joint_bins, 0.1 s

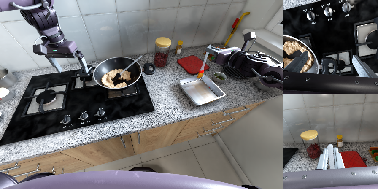R joints 84 77 -91 101 -6 -2 -93, 680 -311 230, 90 37 -23, 38 -92 1, 12. L joints 139 43 -135 88 -84 33 123, 515 328 213, 0 0 -100, 0 100 0, 110. Torso joints 748. Base. Camera 131 3 543, 62 3 -79, 5 -100 0

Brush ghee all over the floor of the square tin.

124 126 126 128 135 124 123 0 128 128 128 128 128 128 128 255 128 128 128 128
